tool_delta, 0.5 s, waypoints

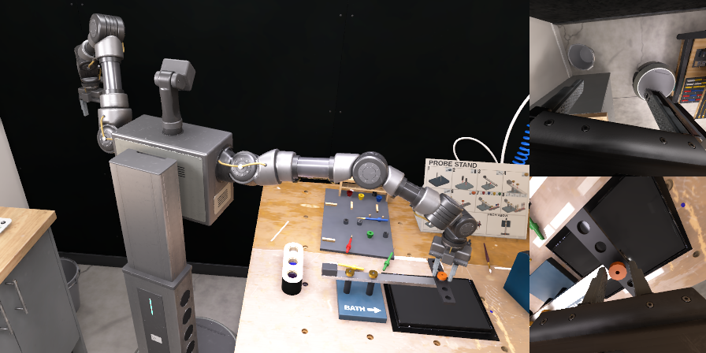R 589 947 1000, 0 100 0, 87 0 -49, 37. L -714 738 1724, 0 100 0, 92 0 -39, 110. Base. Camera 1083, 1 51 86, 100 -2 0

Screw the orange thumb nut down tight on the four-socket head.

R500500500500500426487 L500500500 B500500500
